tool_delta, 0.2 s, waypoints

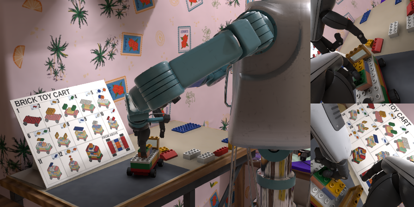R -33 460 1491, -2 100 3, -98 -3 21, 50, tips 15 2 124, 15 91 125, 6 44 74. L -48 496 1392, 0 100 1, 4 1 -100, 28, tips 16 -17 107, 16 -76 108, 6 -44 74. Base. Camera 585, -1 23 97, 100 2 0

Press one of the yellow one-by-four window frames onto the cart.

R498498509502502504501i500500500m500500499 L500500500499500500501t500500500i500498500m500500499 B500500500
